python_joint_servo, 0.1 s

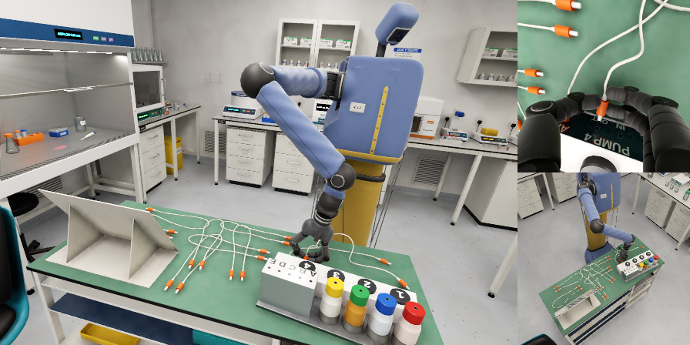R joints 96 17 -128 102 -64 -3 74, 692 -108 37, 0 -20 -98, -16 97 -19, 6, tips 0 -16 159, 15 12 161, -15 14 161. Torso joints 906. Base. Camera 1546 7 718, -86 -33 -38, -38 92 6
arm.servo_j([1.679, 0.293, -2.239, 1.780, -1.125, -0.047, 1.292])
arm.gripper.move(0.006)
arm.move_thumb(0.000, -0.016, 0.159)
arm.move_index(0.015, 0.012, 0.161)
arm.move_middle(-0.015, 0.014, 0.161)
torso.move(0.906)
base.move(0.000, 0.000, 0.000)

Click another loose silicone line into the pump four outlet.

arm.servo_j([1.663, 0.296, -2.212, 1.753, -1.156, -0.044, 1.270])
arm.gripper.move(0.000)
arm.move_thumb(0.000, -0.004, 0.152)
arm.move_index(0.015, 0.002, 0.155)
arm.move_middle(-0.015, 0.004, 0.155)
torso.move(0.907)
